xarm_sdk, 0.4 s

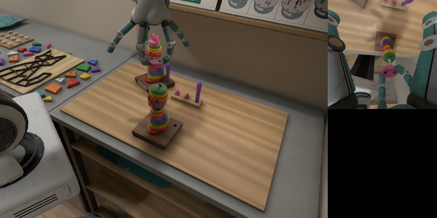R 463 89 270, -5 -13 -99, -34 -93 14, 119, tips 0 -119 127, 111 -36 130, 27 32 147, -26 33 146, -111 -36 130. Base. Camera 157 -409 570, 44 62 -65, 83 -56 3
arm.set_servo_cartesian([463.2, 89.3, 270.5, 172.2, 0.2, -20.3])
arm.set_gripper_position(642)
arm.move_thumb(0.0, -118.8, 126.9)
arm.move_index(111.4, -36.3, 129.5)
arm.move_middle(27.4, 32.2, 146.7)
arm.move_ring(-25.7, 33.3, 146.4)
arm.move_little(-111.0, -35.6, 129.7)
base.move(0.0, 0.0, 0.0)

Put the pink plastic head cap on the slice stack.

arm.set_servo_cartesian([465.2, 66.4, 253.9, 172.0, 0.3, -23.4])
arm.set_gripper_position(561)
arm.move_thumb(0.0, -118.2, 127.2)
arm.move_index(111.2, -36.6, 129.4)
arm.move_middle(19.1, 29.9, 145.3)
arm.move_ring(-17.3, 32.8, 144.9)
arm.move_little(-111.2, -36.6, 128.7)
